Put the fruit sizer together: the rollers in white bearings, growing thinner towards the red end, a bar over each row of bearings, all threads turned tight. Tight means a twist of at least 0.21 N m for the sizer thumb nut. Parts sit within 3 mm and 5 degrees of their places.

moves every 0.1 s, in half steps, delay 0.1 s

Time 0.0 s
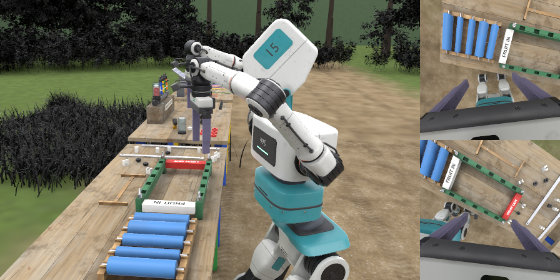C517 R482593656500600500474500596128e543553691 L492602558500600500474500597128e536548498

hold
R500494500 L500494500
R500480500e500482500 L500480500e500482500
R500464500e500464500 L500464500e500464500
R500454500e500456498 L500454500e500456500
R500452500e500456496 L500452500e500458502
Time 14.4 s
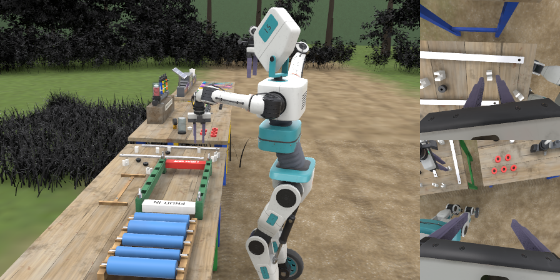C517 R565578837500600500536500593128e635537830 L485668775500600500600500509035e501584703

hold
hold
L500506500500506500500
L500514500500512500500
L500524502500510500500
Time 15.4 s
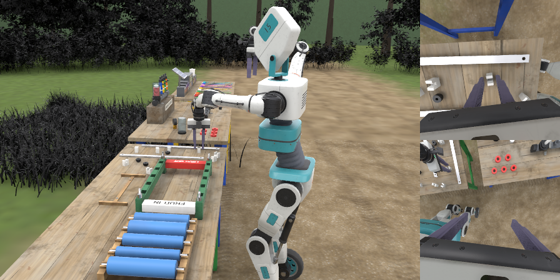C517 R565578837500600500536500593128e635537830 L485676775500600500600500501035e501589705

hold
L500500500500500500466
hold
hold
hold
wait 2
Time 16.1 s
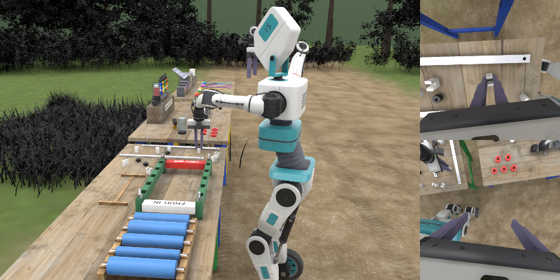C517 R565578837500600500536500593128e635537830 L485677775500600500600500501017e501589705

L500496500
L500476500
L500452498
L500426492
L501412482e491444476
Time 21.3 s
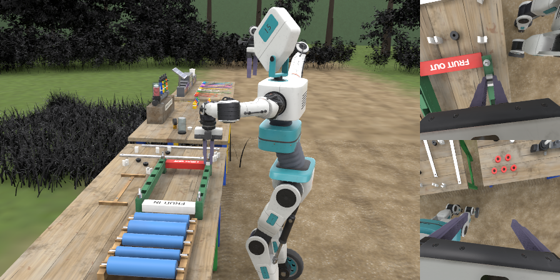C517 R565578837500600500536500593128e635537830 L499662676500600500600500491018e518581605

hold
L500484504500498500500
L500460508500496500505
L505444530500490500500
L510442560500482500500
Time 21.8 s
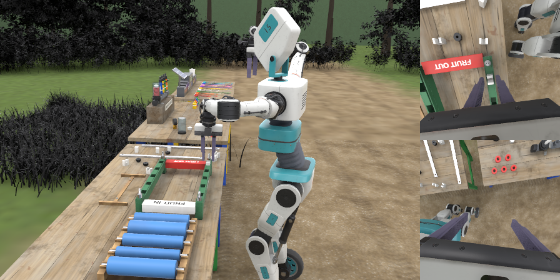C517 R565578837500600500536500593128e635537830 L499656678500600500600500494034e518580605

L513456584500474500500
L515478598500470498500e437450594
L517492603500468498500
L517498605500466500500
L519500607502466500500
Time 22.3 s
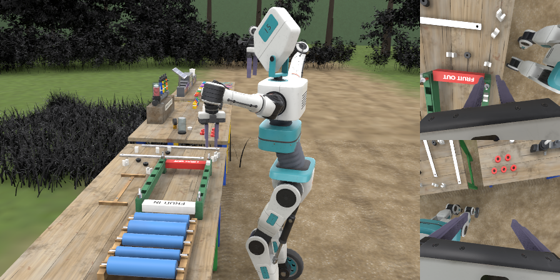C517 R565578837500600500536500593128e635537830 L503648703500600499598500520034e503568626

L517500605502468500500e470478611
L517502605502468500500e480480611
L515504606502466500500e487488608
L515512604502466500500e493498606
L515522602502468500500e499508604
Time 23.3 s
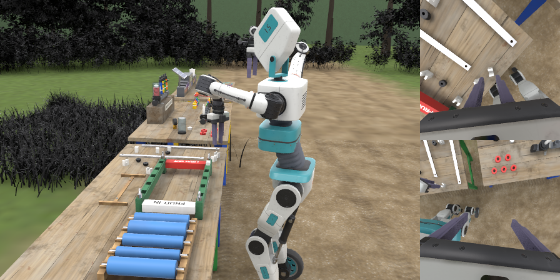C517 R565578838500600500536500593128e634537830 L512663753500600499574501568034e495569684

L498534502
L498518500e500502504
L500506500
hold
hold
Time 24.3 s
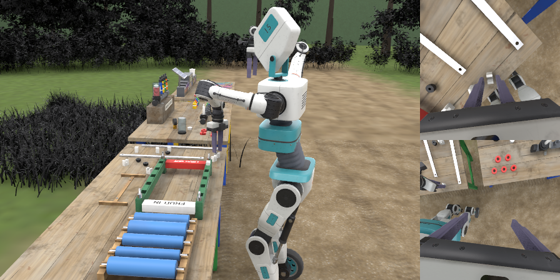C517 R565578837500600500536500593128e635537830 L511674754500600500570500571034e495575687

L500516500
hold
hold
L500500500500500500466
hold
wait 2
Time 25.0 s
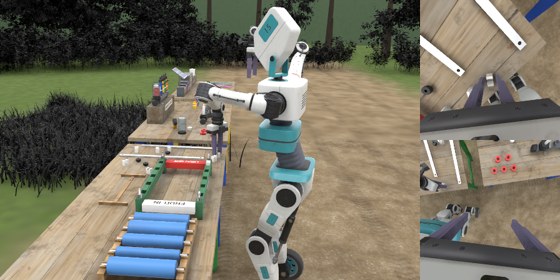C517 R565578837500600500536500593128e635537830 L511677754500600500569500572034e495577688

hold
hold
L500496500
L500474500
L500448498
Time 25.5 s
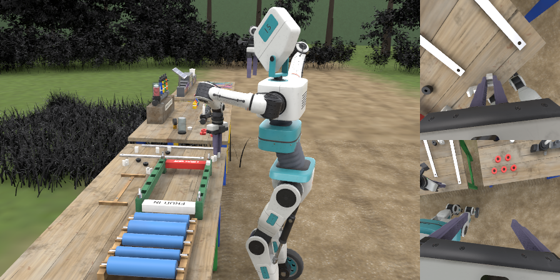C517 R565578838500600500536500593128e635537830 L511676754500600500569500572017e495577688

L498422490500504500500e503452476
L497406480500506500500
L495406458500510500500
L492416438500516500500
L489438418498520500500
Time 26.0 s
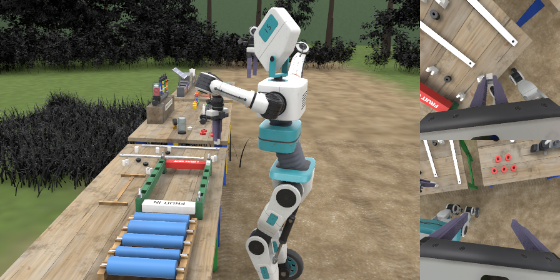C517 R565578838500600500536500593128e635537830 L510655749500600501573500569017e495565679

L487460402498524498500e503480400
L485478396498528498500e507492392
L483492393498528500500e510506390
L484500390498528500500e518514387
L484502390498528500500e526520387
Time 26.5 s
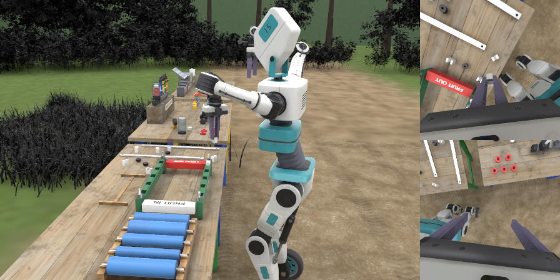C517 R565578837500600500536500593128e635537830 L506645720500600501588500547017e496561650

L484502390498528500500e536528389
L482502391498528500500e547534392
L482502391498528500500e559536392
L484500390498528500500
L484502390496528500500
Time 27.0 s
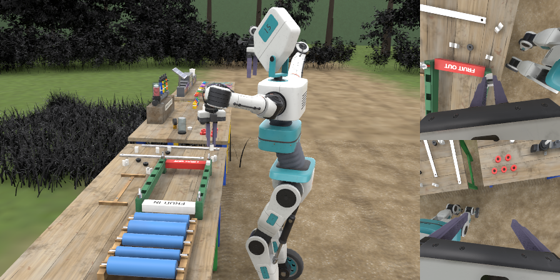C517 R565578837500600500536500593128e635537830 L502645690500600501598500522017e508570617

L482506391496528500500
L483512395498526500500
L485520400498524500500
L487530420498520500500
L490538442498514500500
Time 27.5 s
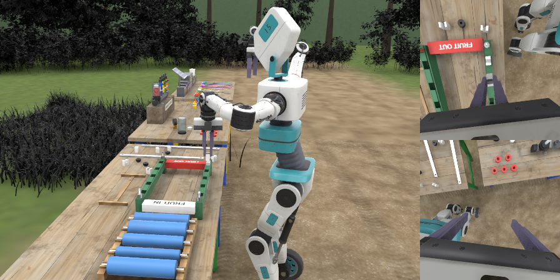C517 R565578837500600500536500593128e635537830 L498648662500600501600500497017e531585596

L493536466498508500500
L498526486498504502500
L500514496
hold
hold
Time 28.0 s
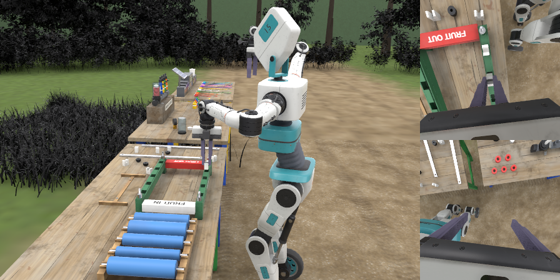C517 R565578838500600500536500593128e635537830 L497655655500600500600500491017e538590592

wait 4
L500502500
L500508502
L500512502
L500512502
L500510500
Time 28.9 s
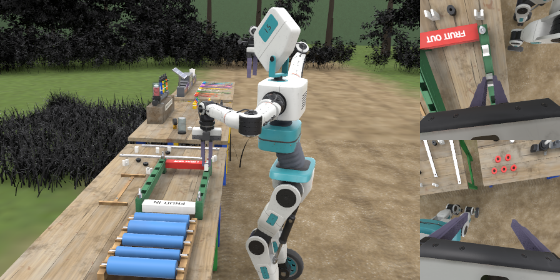C517 R565578837500600500536500593128e635537830 L497657656500600500600500491017e538590592

L500510500
L500512500
L500512500
L500510500
L500510500
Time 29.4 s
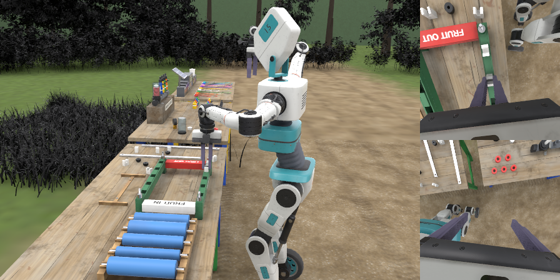C517 R565578837500600500536500593128e635537830 L497660656500600500600500491017e538590592

L500510500
L500508500
hold
L500502500
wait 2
L500502500500498500512
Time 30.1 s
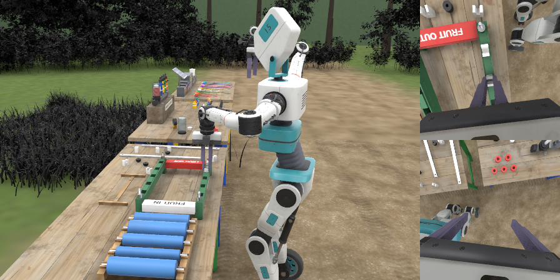C517 R565578838500600500536500593128e635537830 L497662656500600500600500491017e537590592

hold
hold
hold
L500492502
L502470506500502500500
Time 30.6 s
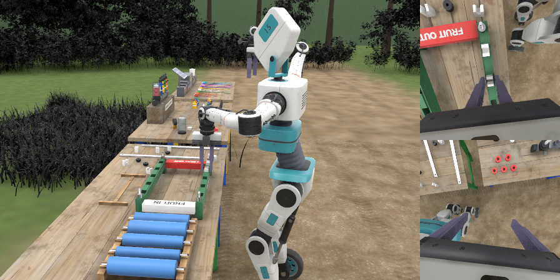C517 R565578837500600500536500593128e635537830 L497662656500600500600500492029e537590592

L503454524500506500505
L506448550500512500500
L508454574500516500500
L511468588500518498500e422444553
L511482596500520498500e418440565
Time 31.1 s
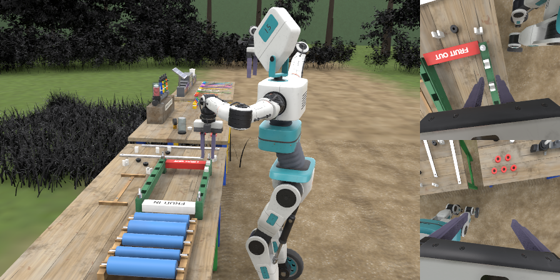C517 R565578837500600500536500593128e635537830 L499650669500600500598500482034e528585597

L511492600502520500500e422448575
L513498600502520500500e429456580
L511498600502520500500e435458588
L511500600502520500500
L511502600502520500500
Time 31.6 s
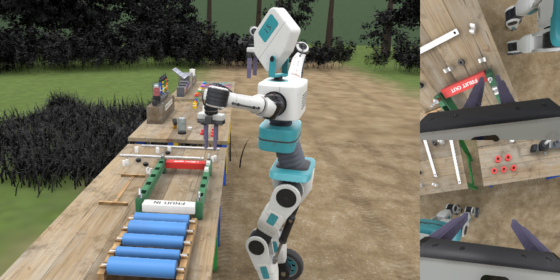C517 R565578837500600500536500593128e635537830 L502648696500600499593500463034e507570619

L511502600502522500500
L509504600502522500500
L509512598502520500500e471496601
L511524594502518500500e479500599
L511538586502518500500e485512593
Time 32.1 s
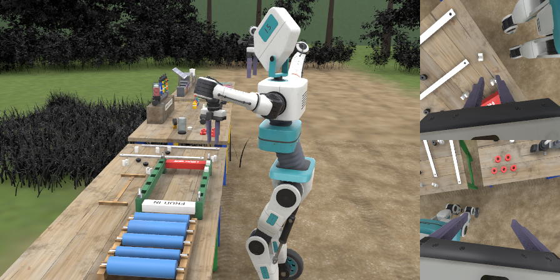C517 R565578837500600500536500593128e635537830 L505650723500600499584500446034e495566648

L508556568502514500500
L504564548502510500500
L501560528502506500500
L500548512
L500534504
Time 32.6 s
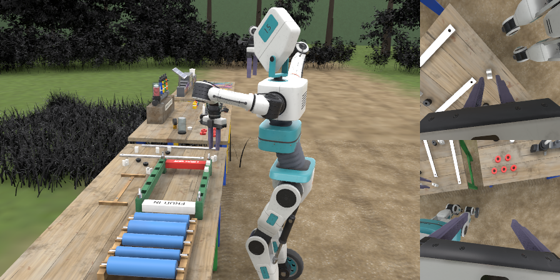C517 R565578838500600500536500593128e635537830 L507665738500600499578499437034e492573668

L498520500
hold
L500502500
L500500500
hold
L500508500500502500500
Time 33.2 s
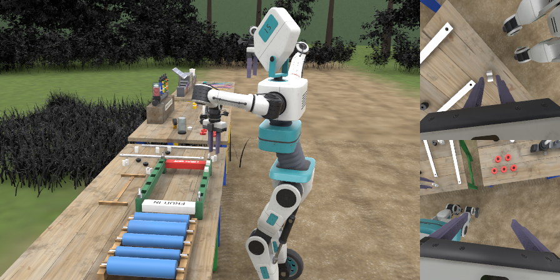C517 R565578837500600500536500593128e635537830 L507669738500600500578500437034e491576669

L500526502
L500538502e498514510
L500532500
L500520500
hold
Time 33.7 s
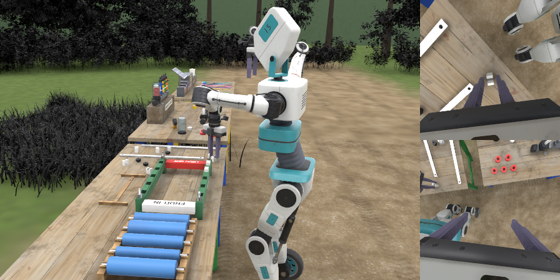C517 R565578838500600500536500593128e635537830 L507676738500600500577500437034e491579671

L500502500
L500500500500500500466
hold
hold
hold
hold
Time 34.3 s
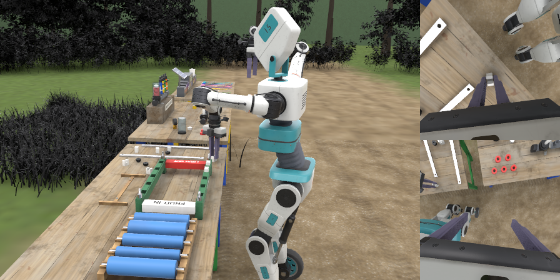C517 R565578837500600500536500593128e635537830 L507677738500600500577500437018e491580671

hold
L500498500
L500478500
L500454500
L500430494500498500500
L499412484
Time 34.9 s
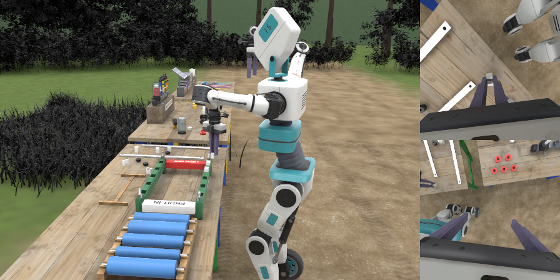C517 R565578838500600500536500593128e635537830 L507670738500600500578500437017e491577670

L497408466500494500500e510448450
L494416448500492500500e514452436
L492432428498488500500e517464419
L491452410498486498500e521480405
L491472402498484498500e525496397
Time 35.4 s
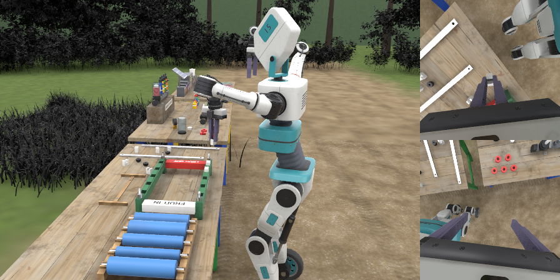C517 R565578838500600500536500593128e635537830 L505648724499600501582501443017e494565654

L489488398498482500500e531510395
L489498396498482500500e541514393
L487500394498484500500
L487500394498484500500
L489502396498482500500
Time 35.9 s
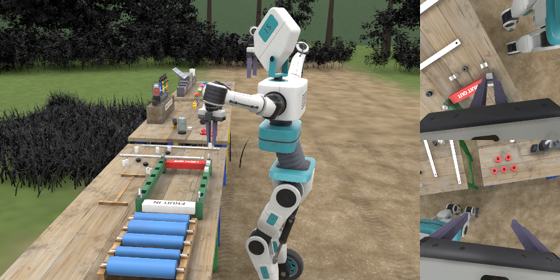C517 R565578837500600500536500593128e635537830 L502645696500600501590501457017e505568623

L489502396498482498500
L487502394498482500500
L487502394498482500500
L487500394496484500500
L487502394496484500500
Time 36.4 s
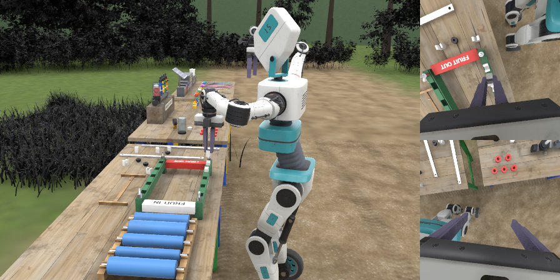C517 R565578837500600500536500593128e635537830 L499645667500600501596500473017e526582599

L487506394498482500500
L487514398498482500500e575552474
L487520404498484500500e564546484
L490530424498488500500e550532490
L492538446496492500500e534520495
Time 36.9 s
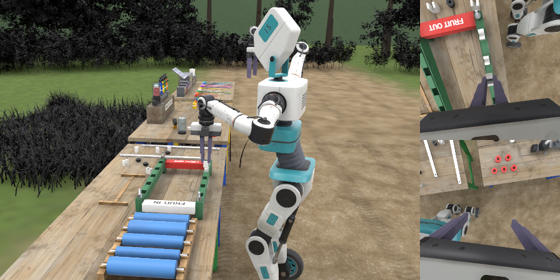C517 R565578837500600500536500593128e635537830 L496648640500600501599500489017e548597589

L495534468
L498524486498498500500
L498514496
hold
L500500500
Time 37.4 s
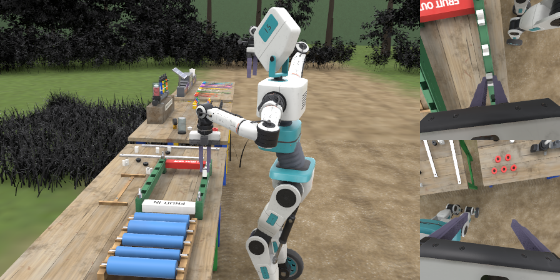C517 R565578837500600500536500593128e635537830 L495655634500600500600500492017e553600588

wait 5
L500502500
L500506500
L500510500
L500512500
L500512500
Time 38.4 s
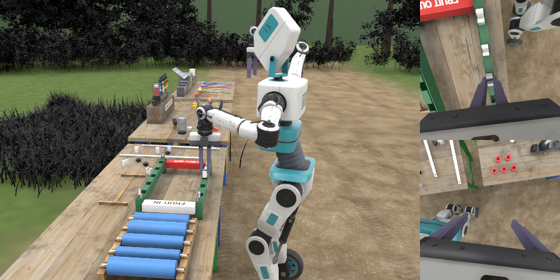C517 R565578837500600500536500593128e635537830 L495657634500600500600500492017e553599588

L500512500500500502500
L500510500
L500510500
L500512500
L500512500
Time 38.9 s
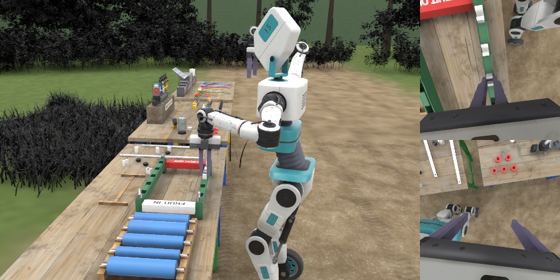C517 R565578837500600500536500593128e635537830 L495660634500600500600500492017e554600588

L500510500
L500508500
hold
hold
L500502500500500500512
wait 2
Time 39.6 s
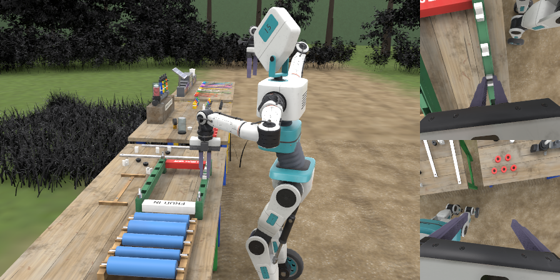C517 R565578838500600500536500593128e635537830 L495662634500600500600500492017e555599588

hold
hold
hold
L500492502
L500472508500496500500
L501456520500488500505
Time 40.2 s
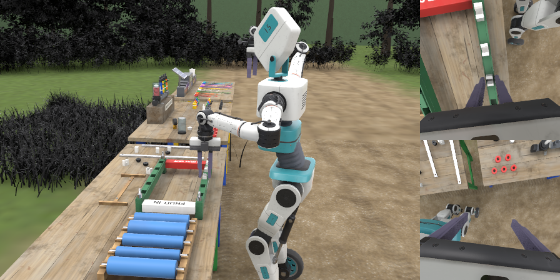C517 R565578837500600500536500593128e635537830 L495661634500600500600500492029e555599588

L501452540500476500500
L504458554500468498500
L504470560500466498500
L504482562502464500500
L504490562502464500500
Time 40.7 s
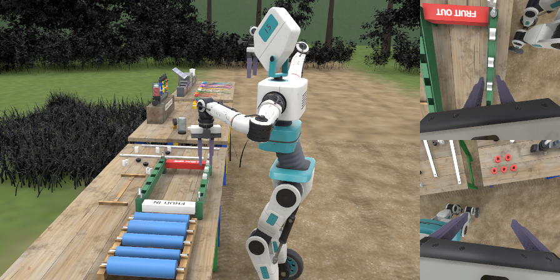C517 R565578838500600500536500593128e635537830 L496651644500600499599500511034e545594590

L506494562500464500500
L504496562500464500500
L504498562502464500500
L504500560502464500500
L504500560502464500500e451462536
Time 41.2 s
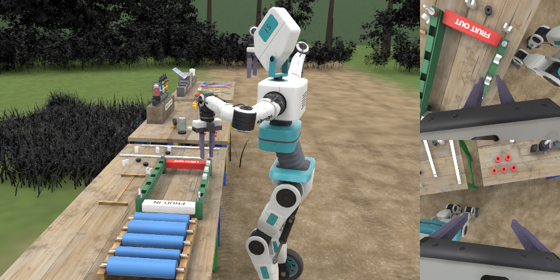C517 R565578838500600500536500593128e635537830 L497648663500600499588501547034e531585596

L504500562502464500500
L502498562502464500500
L504500562502464500500
L504500560500464500500
L504500560500464500500
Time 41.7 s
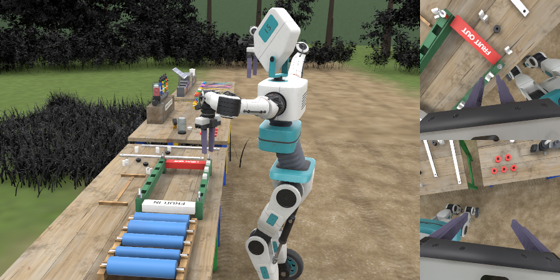C517 R565578837500600500536500593128e634538830 L498648680499600500567500575034e516575607

L504500562502464500500
L504500562502464500500
L504502562502464500500
L504508562502464500500
L504526556502466500500e470488559
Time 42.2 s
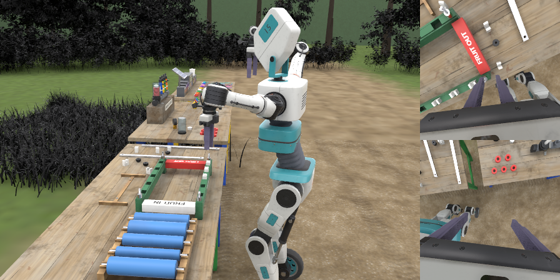C517 R565578837500600500536500593128e634538830 L499649697500600500537500593034e505569623

L501556542502474500500
L501574526500484500500
L500572510
L500556502
L500538500
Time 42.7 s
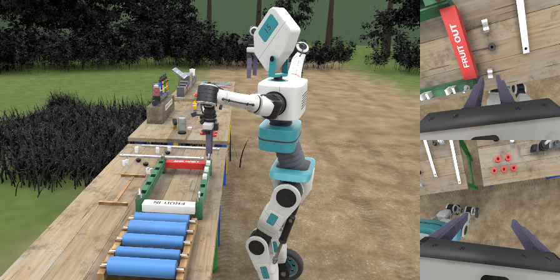C517 R565578838500600500536500593128e635537830 L500663707500600499518501598034e497572636

L500522500502500500500
L500510500
hold
L500500498
hold
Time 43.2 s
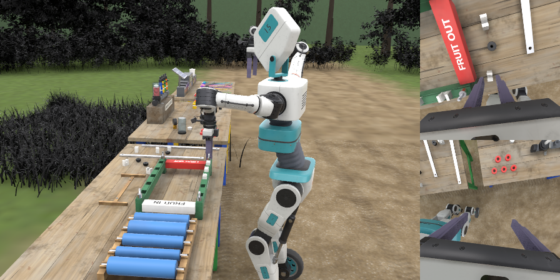C517 R565578837500600500536500593128e635537830 L500669707500600500517500598034e496575637

L500502500500502500500
L498512500500506500500
L498522500500508500500
L498528500500506500500e496504508
L500528500500504500500e496506508
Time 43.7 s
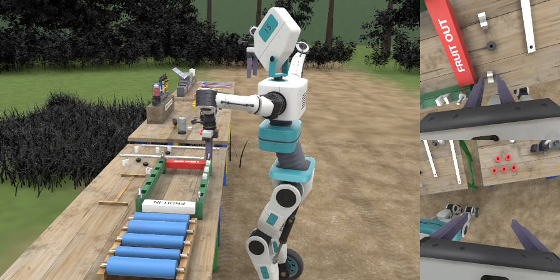C517 R565578837500600500536500593128e635537830 L500672707500600500521500598034e496576637

L500520502
L500512500
hold
hold
L500500500500500500466
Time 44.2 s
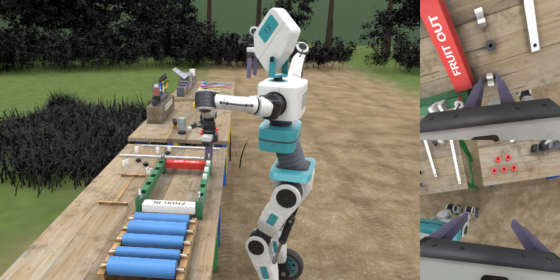C517 R565578837500600500536500593128e634538830 L500677707500600500523500597034e495578639

hold
hold
hold
L500498500
L500480500
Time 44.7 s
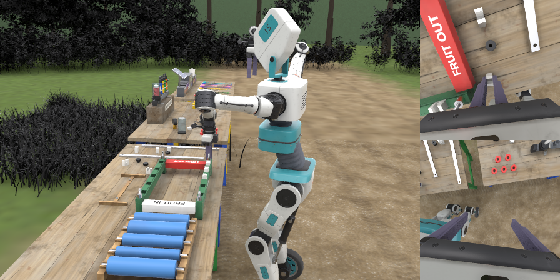C517 R565578837500600500536500593128e634538830 L500677707500600500523500597017e495578639

L500454500
L500426502
L500406500
L500396494500502500500e521452477
L499398484500506500500e527452471
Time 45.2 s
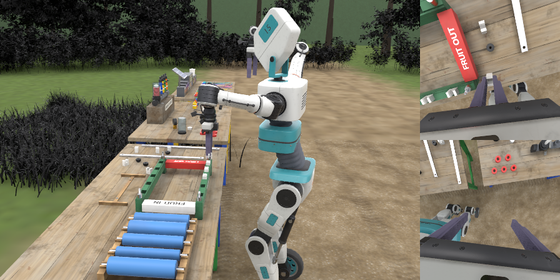C517 R565578838500600500536500593128e634538830 L500658707500600500523500597017e498571635

L499428458498518500500e530480451
L496466430498532498500e538510427
L493488414500536498500
L495498410498538500500
L495502412498538502500
